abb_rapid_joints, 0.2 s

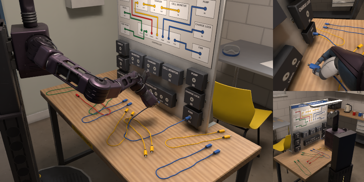R joints 57 53 -74 97 34 -66 149, 582 -246 906, 54 45 -71, 23 -89 -39, 2, tips 12 29 104, 14 49 105, 6 38 53, -8 35 47, -18 35 43. Torso joints 711. Base. Camera 47 -1300 1568, 34 83 -45, 93 -38 0
MoveAbsJ [56.8,53.1,-74.4,97.3,34.1,-65.6,149.5], vmax, fine, tool0;
g_MoveTo 2.2;
Set_thumb [12.5,28.7,103.6];
Set_index [14.0,49.3,105.0];
Set_middle [5.7,37.7,52.5];
Set_ring [-8.2,35.3,47.1];
Set_little [-18.4,35.1,42.9];
Set_torso [711.0];
Set_base [0.0,0.0,0.0];

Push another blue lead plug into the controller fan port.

MoveAbsJ [58.6,49.5,-76.1,91.7,33.9,-64.0,148.7], vmax, fine, tool0;
g_MoveTo 0.0;
Set_thumb [16.6,49.4,94.6];
Set_index [17.5,29.1,94.7];
Set_middle [5.7,37.2,53.2];
Set_ring [-8.2,36.3,47.1];
Set_little [-18.0,34.7,43.3];
Set_base [-0.1,-0.2,0.0];
